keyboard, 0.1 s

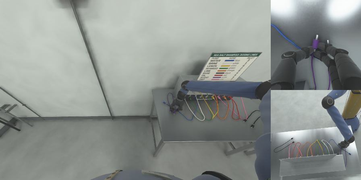R 441 871 591, 0 100 -2, -96 1 29, 4, tips 0 -17 175, 15 14 178, -15 4 178. Base. Camera 1745, 0 68 73, 100 1 0

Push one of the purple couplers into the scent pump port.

> s1 x4
